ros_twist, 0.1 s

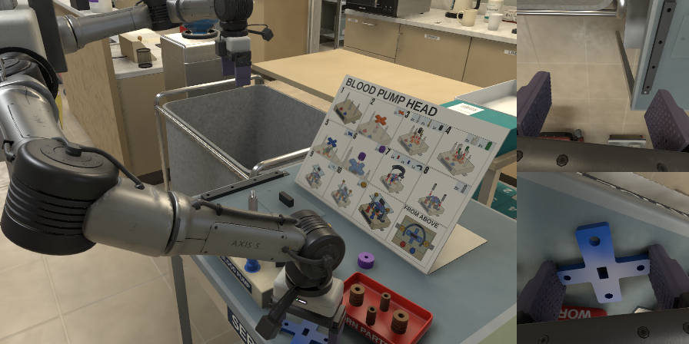R 404 -631 14, 0 0 -100, -64 77 0, 83. L 520 -8 250, 0 0 -100, 0 -100 0, 94. Base. Camera 156 -1045 563, 33 81 -48, 92 -38 -1

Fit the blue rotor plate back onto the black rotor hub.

right_twist: {linear: {x: 0.000, y: 0.000, z: 0.000}, angular: {x: 0.00, y: 0.00, z: 0.00}}
right_gripper: {position: 0.073}
left_twist: {linear: {x: 0.000, y: 0.000, z: 0.000}, angular: {x: 0.00, y: 0.00, z: 0.00}}
left_gripper: {position: 0.094}
cmd_vel: {linear: {x: 0.000, y: 0.000}, angular: {z: 0.00}}
